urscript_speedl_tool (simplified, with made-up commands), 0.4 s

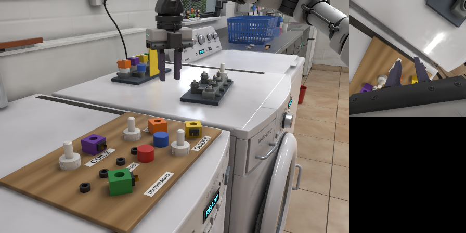R -13 196 805, 0 100 0, 92 0 38, 30. Base. Camera 317, 0 36 93, 100 0 0

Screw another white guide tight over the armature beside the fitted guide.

speedl(in_tool([-0.112, -0.153, 0.004, -0.02, 0.01, -0.67]), a=5)
rq_move(186)
set_base([0.000, 0.000, 0.000])
